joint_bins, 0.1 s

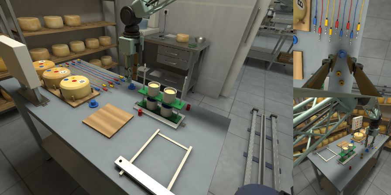R joints -4 63 56 0 62 4, 1055 79 77, -1 0 -100, 0 -100 0, 44. Torso joints 164. Base. Camera 529 717 496, 45 -70 -56, -82 -57 6

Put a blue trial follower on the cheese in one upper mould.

128 129 127 128 128 128 64 128 128 128 128
